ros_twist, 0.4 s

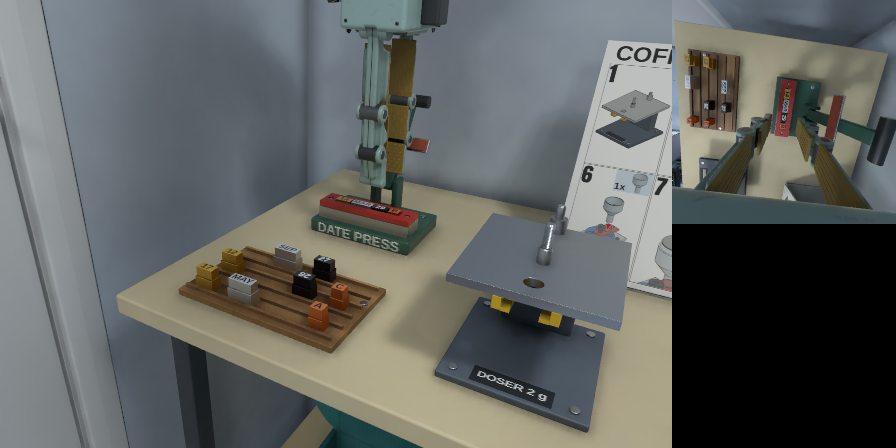R 629 -694 114, 0 0 -100, 1 -100 0, 50. Camera 354 -96 324, 45 -79 -42, -86 -51 2

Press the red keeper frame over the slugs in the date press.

twist: {linear: {x: 0.001, y: 0.001, z: 0.122}, angular: {x: 0.00, y: 0.00, z: 0.00}}
gripper: {position: 0.050}
